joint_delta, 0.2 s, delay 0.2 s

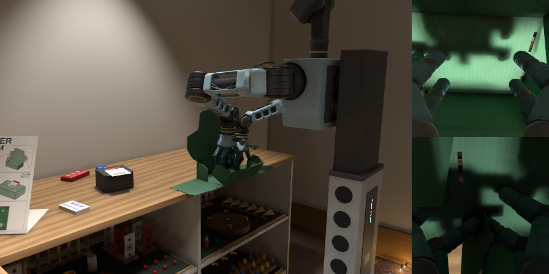R joints 70 32 -98 91 75 -67 -30, 454 -90 782, -1 10 -99, -4 99 10, 56, tips 18 -45 132, 19 28 131, -19 9 127, -19 -7 126. L joints 87 19 -113 97 82 -66 -9, 429 33 829, 4 -1 -100, -2 100 -1, 73, tips 19 44 131, 19 -46 131, -19 -46 131, -19 44 131. Torso joints 706. Base. Camera -527 1220 1230, 66 -73 -18, -74 -67 0

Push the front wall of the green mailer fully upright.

R496500500492501508490501t500499500i500500500m500490496r500507497 L552517485747398456728479t500489500i500511500m500511500r500489500 B500500500
